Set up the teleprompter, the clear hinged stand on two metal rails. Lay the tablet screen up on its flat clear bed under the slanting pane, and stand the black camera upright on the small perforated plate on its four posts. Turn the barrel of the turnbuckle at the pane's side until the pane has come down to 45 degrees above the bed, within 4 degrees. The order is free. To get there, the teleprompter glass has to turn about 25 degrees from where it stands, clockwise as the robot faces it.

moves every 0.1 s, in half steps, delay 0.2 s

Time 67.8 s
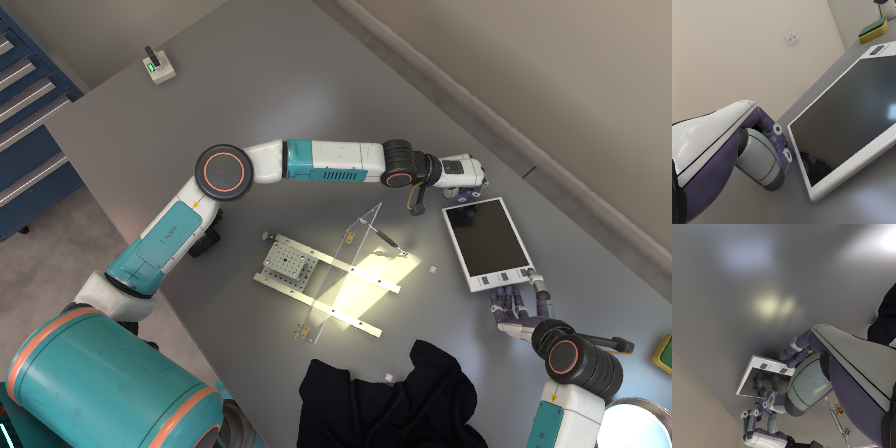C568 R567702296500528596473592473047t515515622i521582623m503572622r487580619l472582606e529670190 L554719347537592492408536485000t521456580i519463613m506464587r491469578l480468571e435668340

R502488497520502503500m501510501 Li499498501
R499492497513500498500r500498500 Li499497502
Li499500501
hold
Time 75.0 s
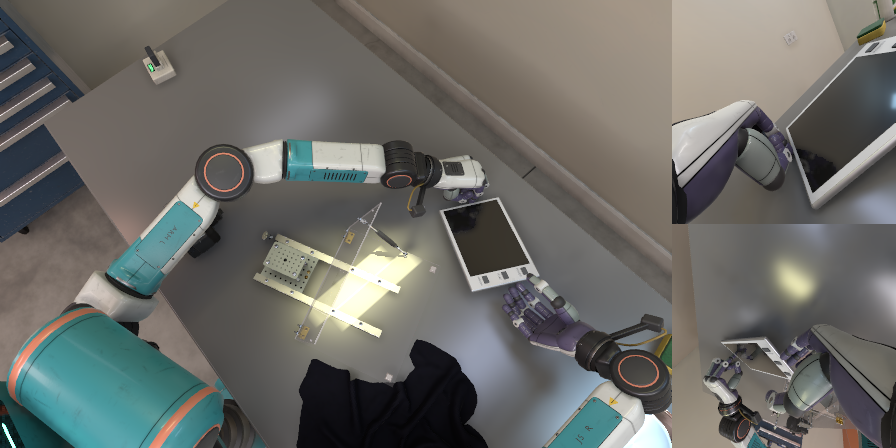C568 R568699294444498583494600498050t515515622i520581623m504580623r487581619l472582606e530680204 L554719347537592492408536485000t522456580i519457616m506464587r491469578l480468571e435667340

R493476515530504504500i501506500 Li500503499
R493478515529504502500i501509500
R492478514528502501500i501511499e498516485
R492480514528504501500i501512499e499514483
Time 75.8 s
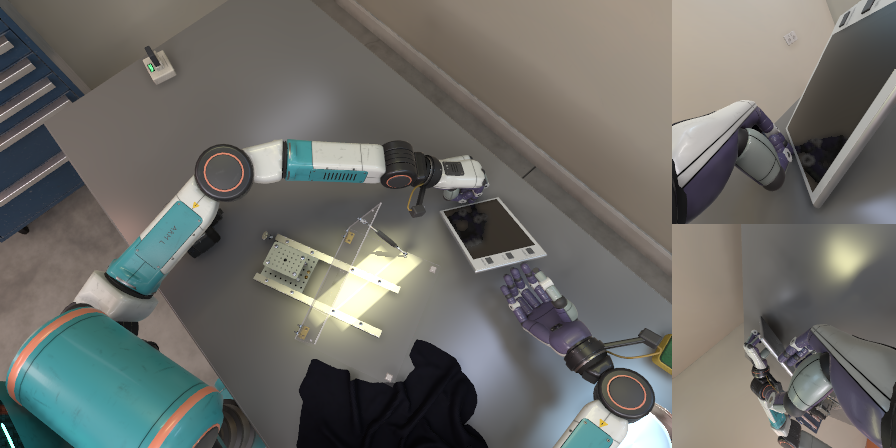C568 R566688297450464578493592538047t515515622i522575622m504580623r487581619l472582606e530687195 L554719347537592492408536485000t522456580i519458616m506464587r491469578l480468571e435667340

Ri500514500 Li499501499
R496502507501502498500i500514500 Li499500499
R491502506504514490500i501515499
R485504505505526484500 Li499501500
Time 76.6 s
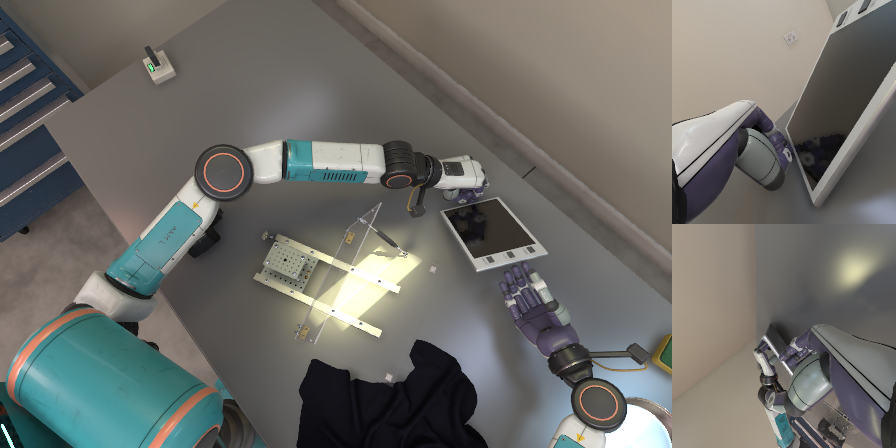C568 R565687297458465584507591541049t515515622i521578623m504580623r487581619l472582606e528688183 L554719347537592492408536485000t522456580i519457616m506464587r491469578l480468571e435667340

R487502511499530497500i500506499
R492494502500528504500i499491501 Li500502499
R495494501497522512500i499488501
R497494501496518518500
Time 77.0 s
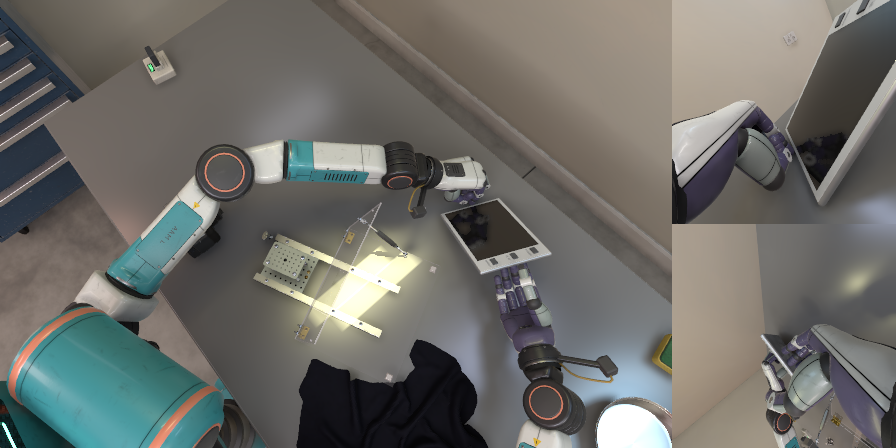C568 R563688299479468592526589537056t515515622i522593622m504580623r487581619l472582606e526685173 L555719346537592492408536485000t522456580i519458616m506464587r491469578l480468571e435667339

R500496500496516521500 Li500501499
R503498499496510521500i500497500
R505502503498498518500
R504504505503490511500i500499500
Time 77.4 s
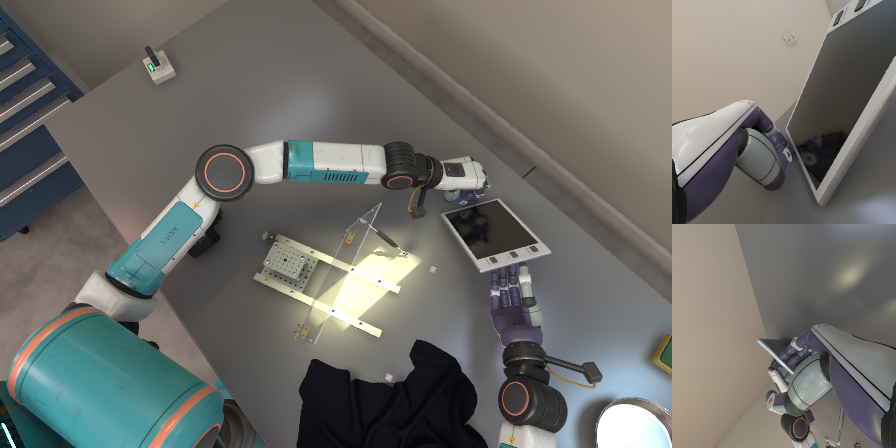C568 R563687299498469595519593531051t515515622i521582623m504581623r487581619l472582606e525678171 L555719346537592492408536485000t522456580i519458616m506464587r491469578l480468571e435667339

Li500502499
R500500500 Li500502499
Li500503499
hold
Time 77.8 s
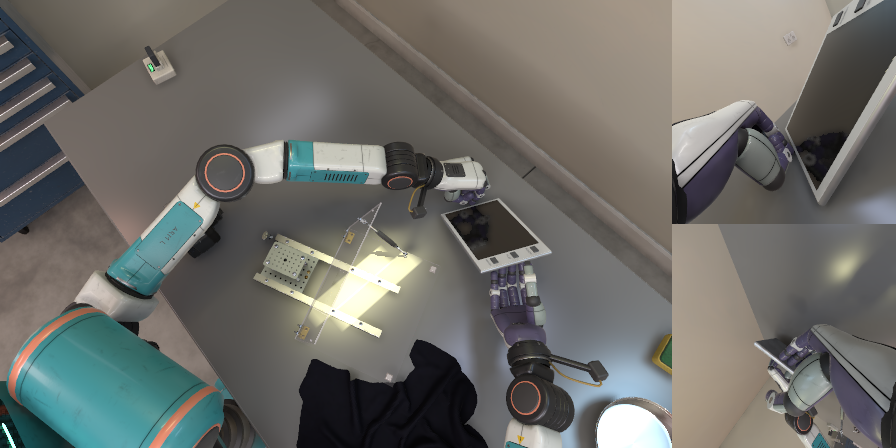C568 R564688299497468595510594532050t515515622i521580623m504580623r487581619l472582606e526680173 L555719346537592492408536485000t522456580i519458615m506464587r491469578l480468571e435667339

R502502504498496503500
R508502510493482507500
R514502516489470510500
R516504517488468512500
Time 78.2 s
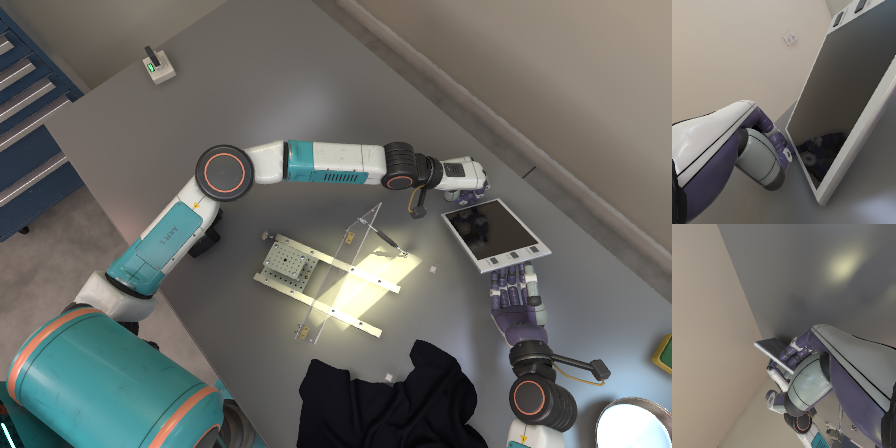C568 R564688299495470595507595530050t515515622i521580623m504580623r487581619l472582606e526680173 L555719346537592492408536485000t522456580i519458616m506464587r491469578l480468571e435667339

R512502519488472509500
R504500521480484502500
R496500521473494495500e504458540 Li500502499
R494500522467500492500
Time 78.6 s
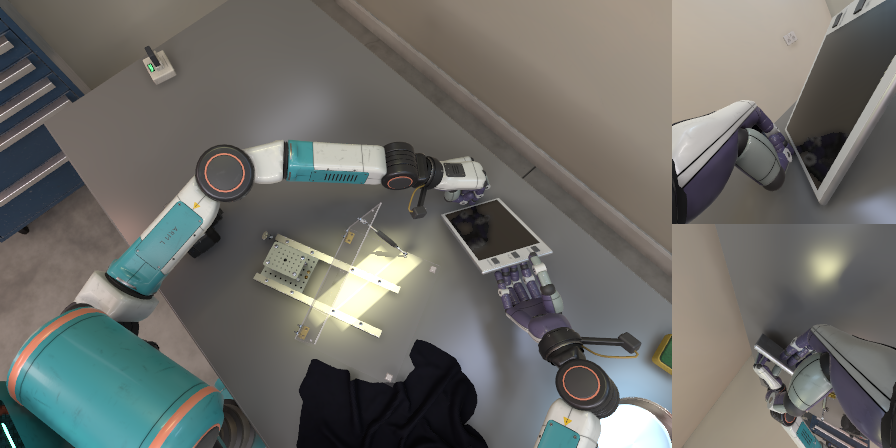C568 R566689303476479595495598521050t515515622i521580623m504580623r487581619l472582606e529682185 L555719346537592492408536485000t522456580i519459615m506464587r491469578l480468571e435667339

R494500522467502492500m500499501 Li500501499
R494502522469502490500
R495502523469500490500
R494502525467500492500
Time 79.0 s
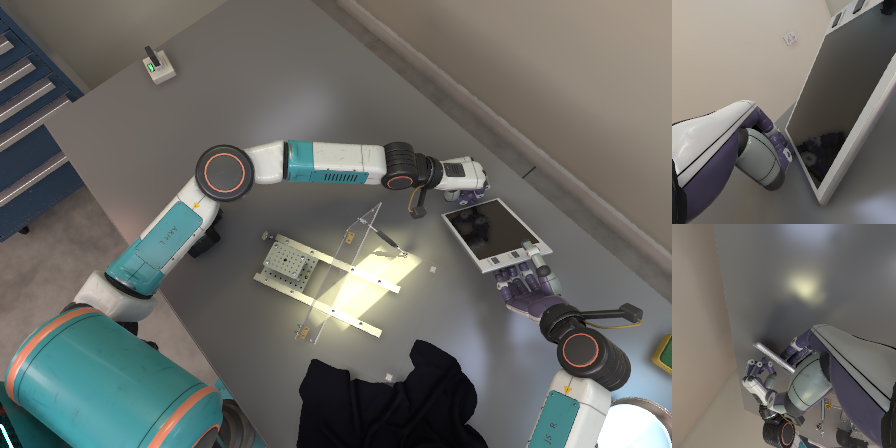C568 R565691308474503597500600497050t515515622i521580623m504580623r487581619l472582606e529672194 L555719346537592492408536485000t522456580i519458616m506464587r491469578l480468571e435667339

R494502522467502492500
R497500517467502492500m500499499
R496498514467500492500 Li500502499
R496496514469500490500i500499500 Li500503499
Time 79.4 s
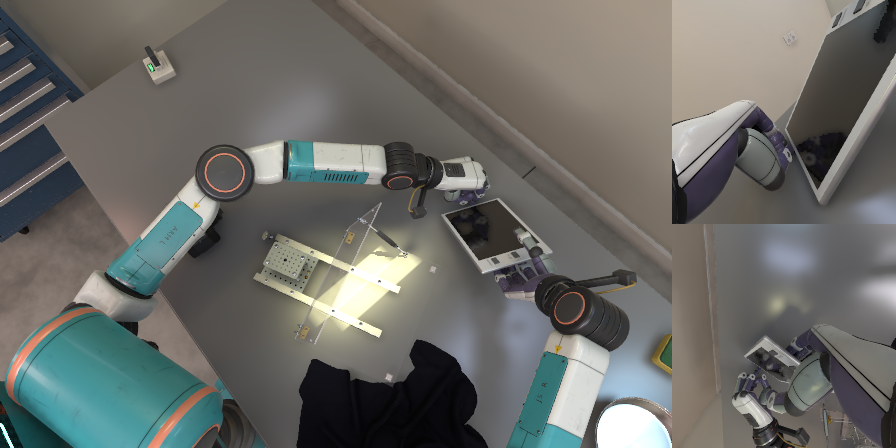C568 R564692312475528593507596473050t515515622i521580623m504581624r487581619l472582606e528664205 L555719346537592492408536485000t522456580i519458615m506464587r491469578l480468571e435667339

R498496511472500492500m501498499
R499498506484500495500
hold
hold
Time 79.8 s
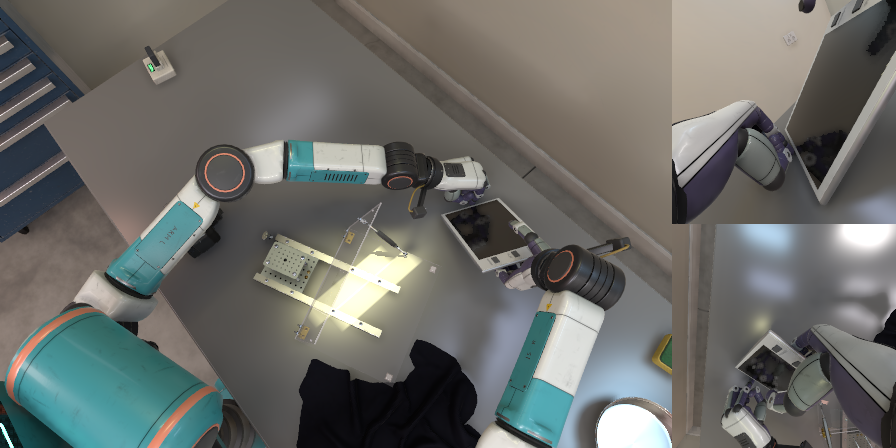C568 R563692314477549584512587452050t515515622i521580623m504580623r487581619l472583606e525658218 L555719346537592492408536485000t522456580i519459615m506464587r491469578l480468571e435667339

R500498500m499501501
Rl501499500
Li500501499
R500500504
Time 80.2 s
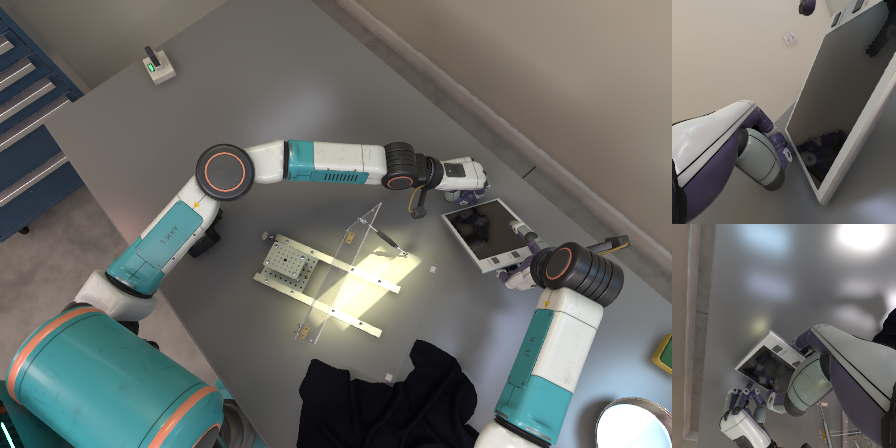C568 R563693314478550584513587452049t515515622i521580623m505580622r487581619l472583606e525657219 L555719346537592492408536485000t522456580i519459615m506464587r491469578l480468571e435667339

Rm500499500r500499500l500502499 Li499500500
Rt500503500m500495500r500496500l500503499
Rt500504500m500499500r500495500l499505499
Rr500495500l499506498
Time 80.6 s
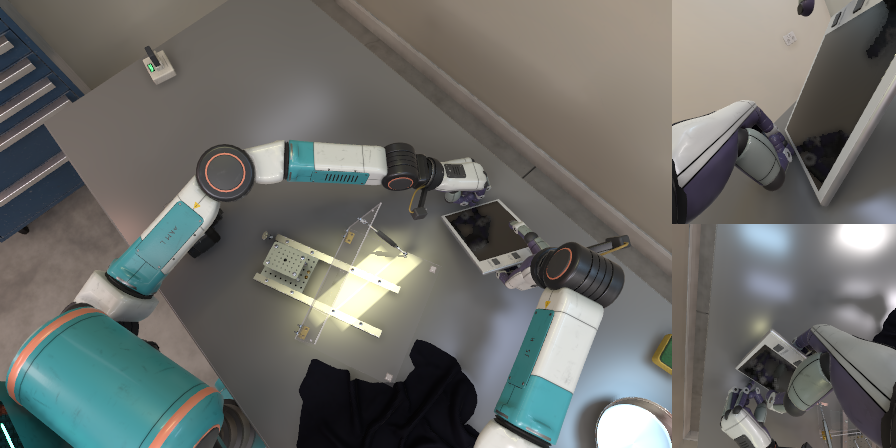C568 R563692314477550584513587452050t515515622i521580623m504581623r487581619l473583606e524657219 L555719345537592492408536485000t522456580i519459615m506464587r491469578l480468571e435667339

R503500499500502500500r500501500l500505499 L501512498
hold
R500498500t500497500l500504498 Li499499500
Rt501504499i500495500m500496499r500499500l500501500
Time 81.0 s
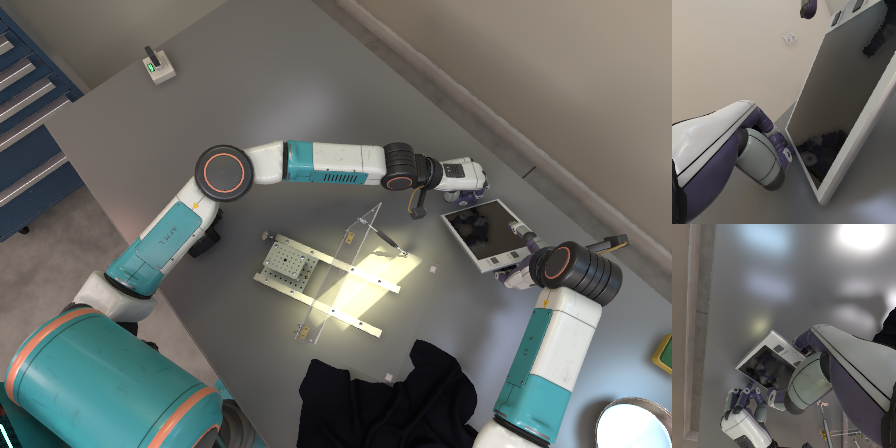C568 R563693314478550584513587452046t515519622i521580623m504580623r487579620l472590604e524657219 L555719346537592492408536485000t522456580i519459616m506464587r491469578l480468571e435667339

Rt502519495i500488499m500492498r500497500l500499500
Rt504534488i500479497m500488497r501495499
Rt504534485i499478496m501488497r501494499
Rt502521490r500494499l500502499 L499510497
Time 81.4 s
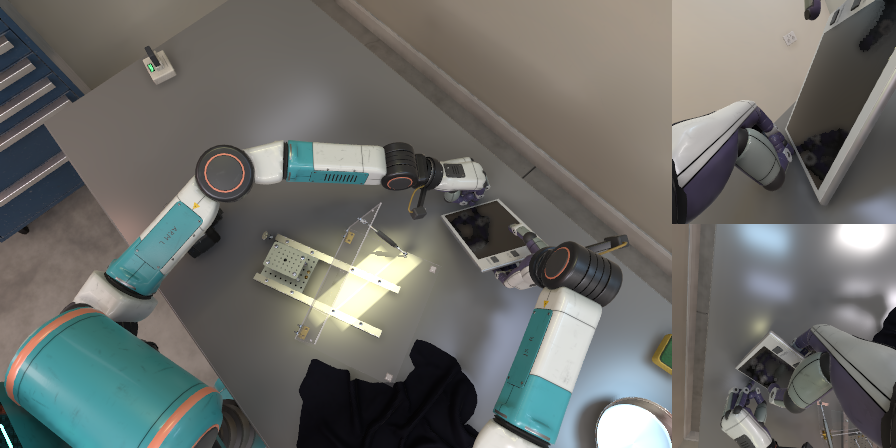C568 R563692314478550584512587452039t515524621i521577623m504578623r487579619l472591604e524657219 L555719346537592492408536485000t522456580i519459615m506464587r491469578l480468571e435667339

R500500500t501514494i499482495m500489498r500495500l500504499
Ri500480494m500490498r500496500l500504499
Rt502515492i500479493m500490498r500496500l500503499 Li499499500
Rt503518490i500479494m500490498r500496500l500499500 Li499500500
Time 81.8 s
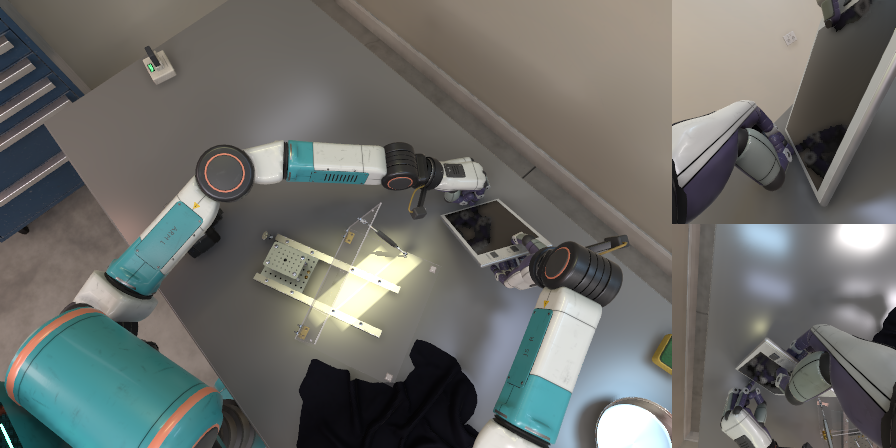C568 R563693314478550584512587452004t517547614i520566622m504566621r488571619l472593603e524657219 L555719346537592492408536485000t522456580i519459615m506464587r491469578l480468571e435667339

Rm500490497r500496500
Rt503519489i499478493m500489497r500497500l500499500 Li500501500
Rt503520488i499477493m501488497r500497500l500503499
Rt503521487m501488496r500497499l500504499
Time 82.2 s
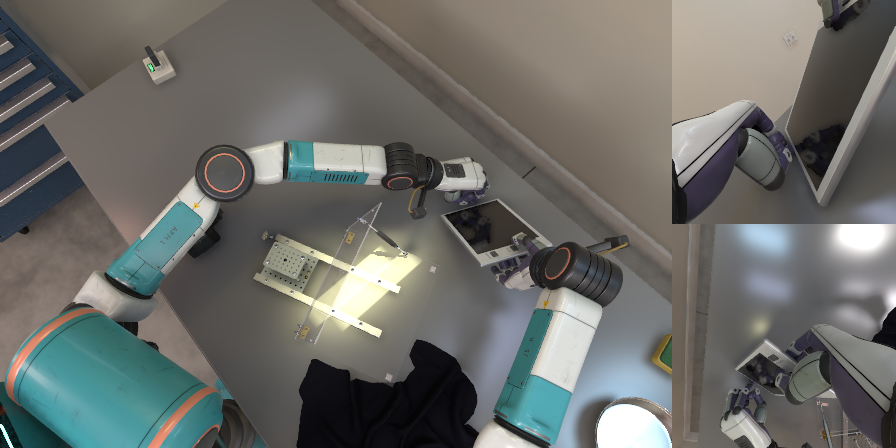C568 R563692314478550584513587452004t517546615i521564622m504565622r488567619l472592603e524657219 L555719346537592492408536485000t522456580i519459615m506464587r491469578l480468571e435667339

R501488498 L497498501
R501470494t503523486i498476492m500487495r500497500l500499500 L496482507e496492502
R499448486 L485454517500502500500e480478509
R494426475502504501500 L466430521i498494503
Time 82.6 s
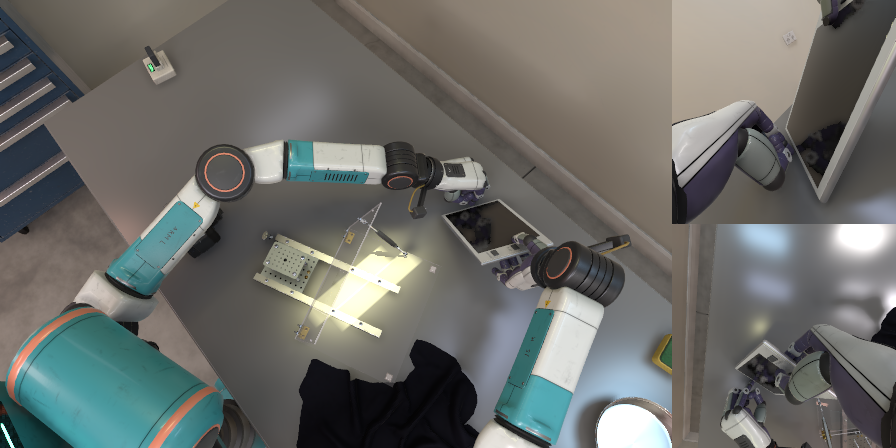C568 R563692313478550584513587451003t517546616i522564623m504564623r488565618l472596601e524657219 L555719346537593492408535485000t522456580i519459615m506464587r491469578l480468571e435667339

R477418469502510501500t504524485i503474492m501488496r500497499l500503499e491454464 L443430524500504500500i498492504
R455422466502516501500 L424440521500506500500
R443428463503520499500t504525485i504473491r500497499l500503499 L414448522502506501500i499496502
R440430461503522499500t503526483r500499500l500499500 L413448520502506501500
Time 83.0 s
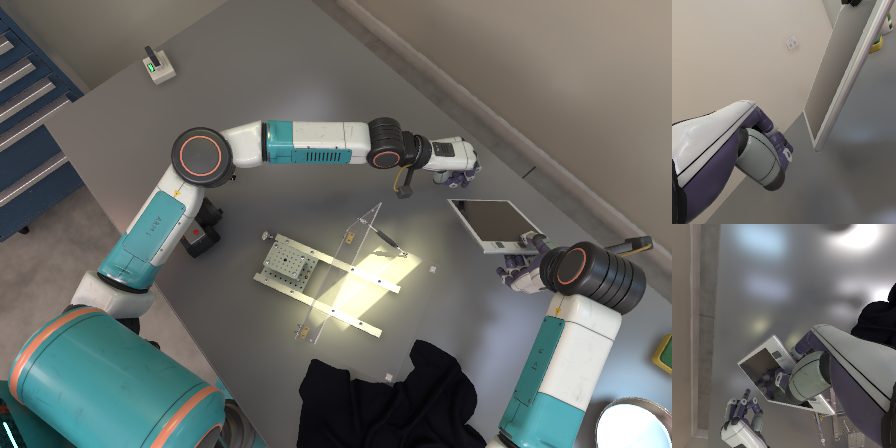C568 R560676308483550585510587451001t517546616i516564622m503561622r488561618l472596601e523650215 L546705351537593491407535487000t522456580i518453618m506464587r491469578l480468571e427660344

R436432459502524501500 L412450514501508503500e413474527
R432438458502524501500i496477492l500499500 L409454510501508503500
R426452452502526501500r500497499l500503499 L407458502502508501500
R421468449502528501500 L405462494502508501500
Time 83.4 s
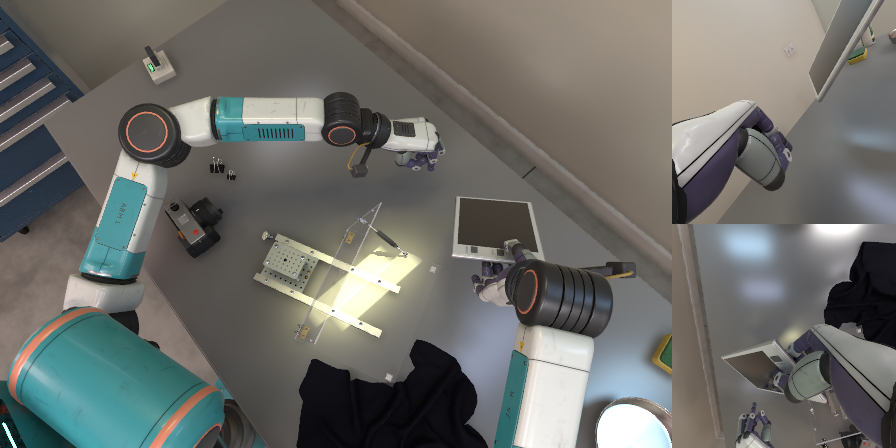C568 R547661300499549587501587451002t519545617i526562623m504562623r488562618l472596601e520641200 L526694355535593491407535492000t522456580i518450619m506464587r491469578l480468571e408653351

R420490447502530501500i498475491r500498500l500503499e480480436 L405468482501508503500e409488507
R420510447502530501500i499474491l500499500e480486436 L405474472501508503500e409490503
R421526445502528501500e483496443 L405478463501508503500e409496499
R424536449502528501500r500498500l500499500e486502449 L408484458501506503500e413502496
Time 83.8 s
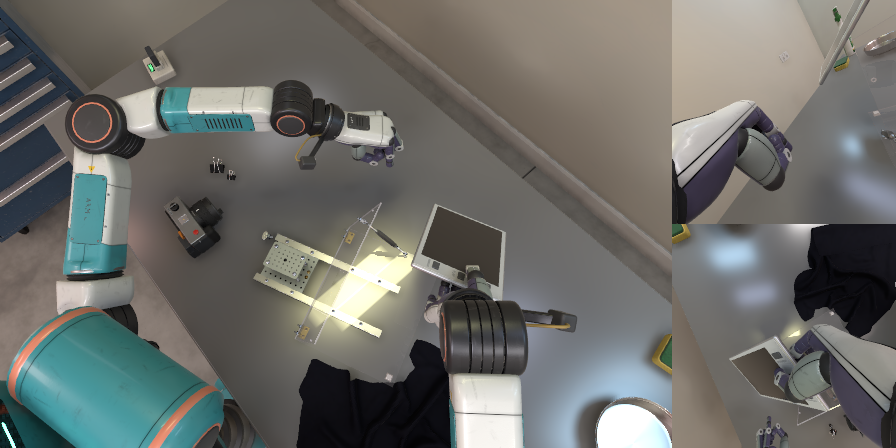C568 R533656290516548586492588453002t519546617i520564623m504561623r488559618l472599600e516635186 L508687354535593490406535497000t522456580i518450619m506464587r491469578l480468571e387650354

R437534457502522501500t501526482l500502499e493506465 L411488455501506503500e415510493
R454524467502516501500e503514480 L410488452501508503500e416516491
R475514480500510500500e505512491 L410488452501508503500e420522489
R491504492 L412488453501508503500e421530487
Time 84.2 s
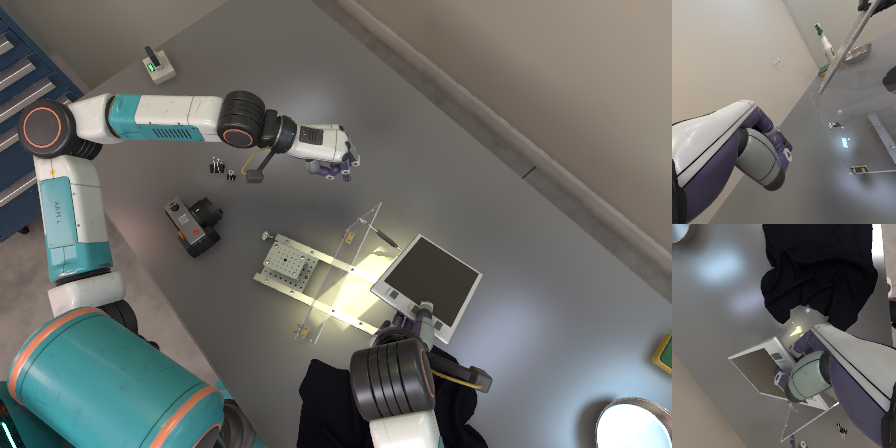C568 R517663279533547582483588457002t519546617i522564623m504561623r488559618l472598600e513635175 L487683345534594490406534502000t522456580i518450619m506464587r491469578l480468571e367650353

L424490460e436536489
L443494470499504502500e456538494
R500498500 L468496483
L488498493
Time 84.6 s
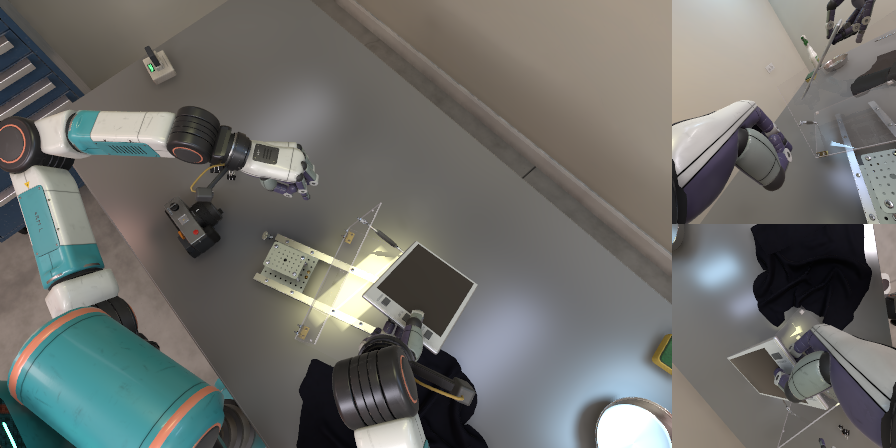C568 R514665276537547580481588457002t519546617i522564623m504561623r487559619l472600599e514637174 L467681334533594489406533507000t522456580i518450619m506464587r491469578l480468571e350657351

hold
hold
hold
hold
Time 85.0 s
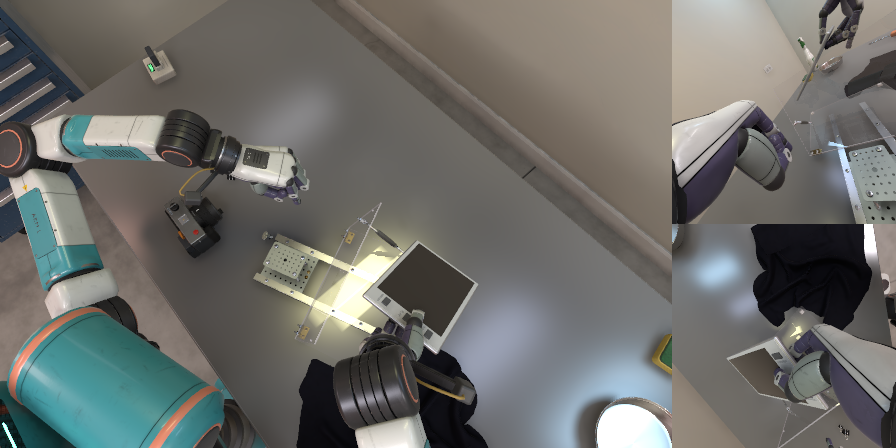C568 R514665276537547580480588457002t519546617i522564623m504561623r487559619l472600599e514637174 L464680332532594488406533508000t522456580i518450619m506464587r491469578l480468571e346660350

Rt501527481m501488495
R498496499
hold
hold
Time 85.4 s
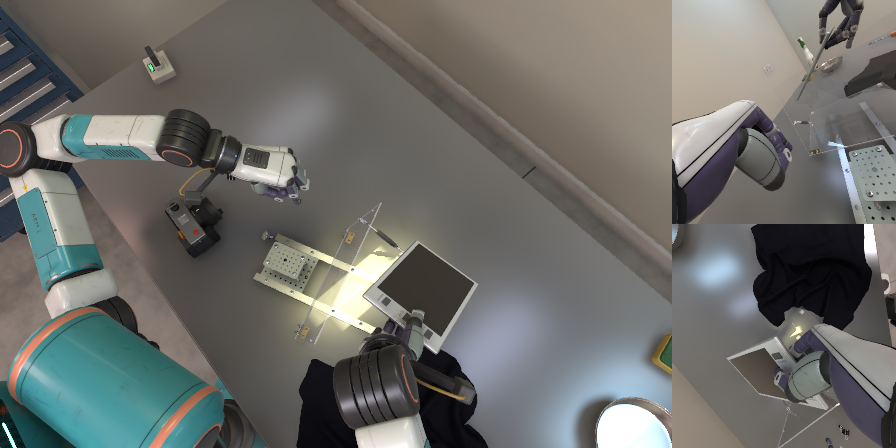C568 R514665276537547580480588457002t519546617i522564623m504561623r487559619l472600599e514637174 L464680332532594488406533508000t522456580i518450619m506464587r491469578l480468571e347660350

R498498499
hold
L498500499
Re499496497 Le500494500
R498500499e500492496 L500500500e498488499
Re500490496 Le498486499
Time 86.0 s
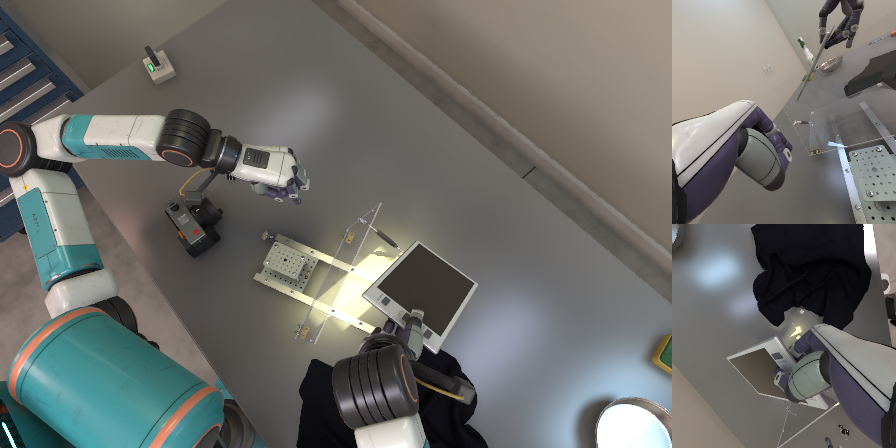C568 R514665276537547580480588457002t519546617i522564623m505561623r487559619l472600599e514636174 L464681332532594488406533508000t522456580i518450619m506464587r491469578l480468571e347660350

Rt500527480m500488494r501499500e500488496 Le498486499
Re500486496 Le498484499
Re500484496 Le497480498
Re499480495 L498502499e497478498
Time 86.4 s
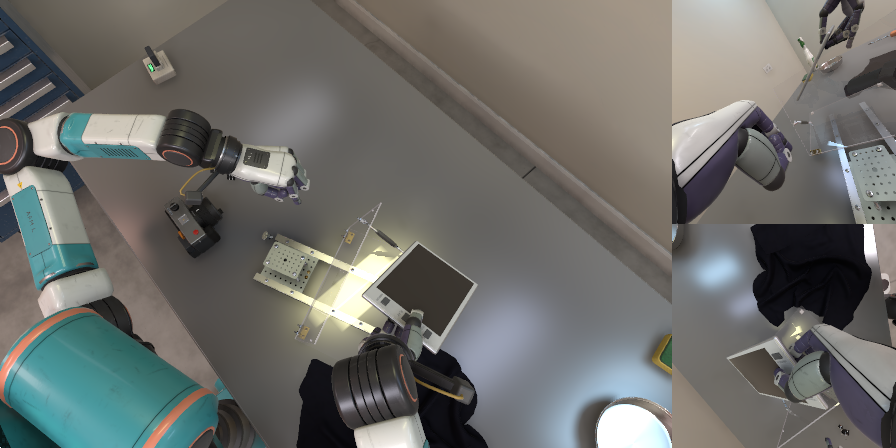C568 R514665276537547580480588457002t519546617i522564623m505561623r488559619l472600599e514634174 L464681332532594488406533508000t522456580i518450619m506464587r491469578l480468571e346657350

Re499478495 Le497476498
Re500478496 Le498472499
Re500476496 Le498470499
Re500474496 Le499468497
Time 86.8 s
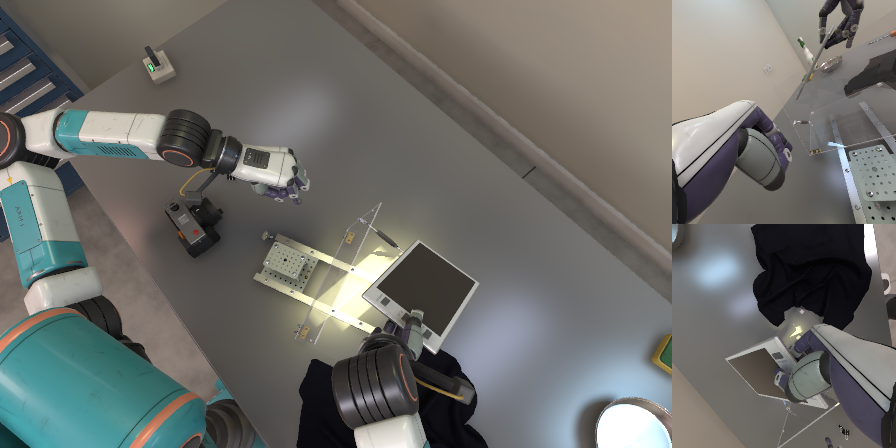C568 R514665276537547580480588457002t518546617i522564623m504562623r488560619l472600599e514630173 L464681332532594488406533508000t522456580i518450619m506464587r491469578l480468571e345652350

Re500472496 Le499466497
Re500470496 Le501466498
Re499470497 Le501464498
Re501474498 Le503466499
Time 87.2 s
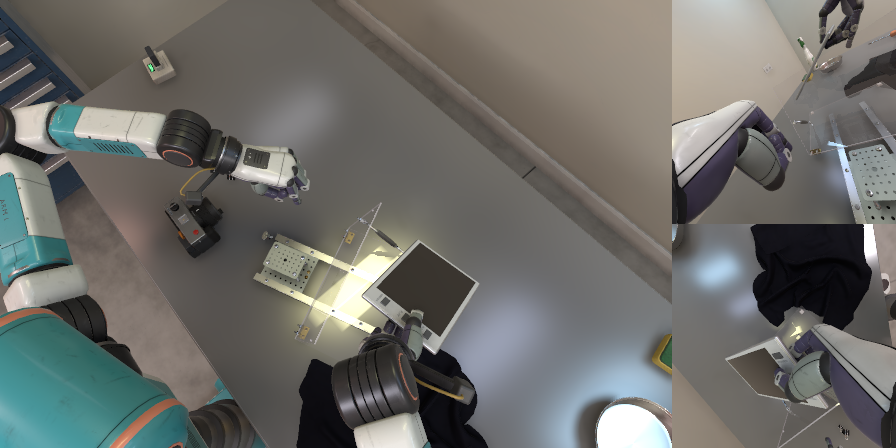C568 R514665276537547580480588457002t518546617i522564623m504562623r488560619l472600599e514624173 L464681332532594488406533508000t522456580i518450619m506464587r491469578l480468571e345645349

Rt501528479m501487494e501474498 Le503468499
Re501474498 Le503468499
Re503474499 Le504468500
Re503472499 Le506466501
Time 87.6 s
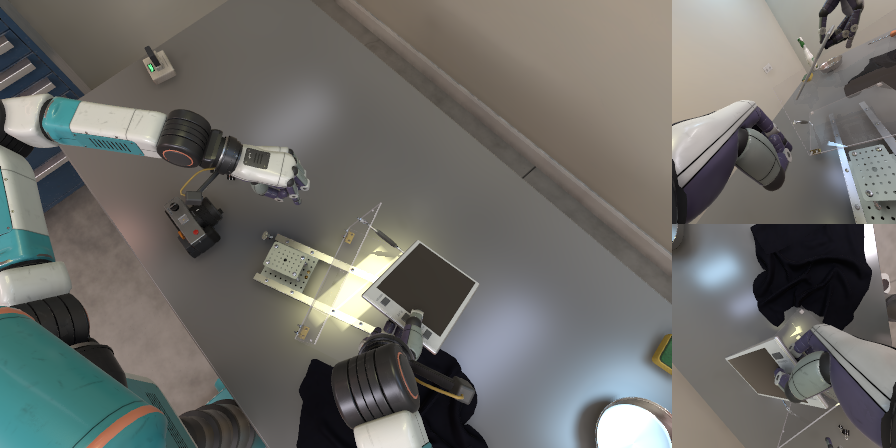C568 R514665276537547580480588457002t518546617i522564623m504562623r488560619l472600599e514617173 L464681332532594488406533508000t522456580i518450619m506464587r491469578l480468571e345637349

Re502470501 Le506462501
Re502470501 Le507462500
Re502472501 Le509466501
Re503474502 Le508468502
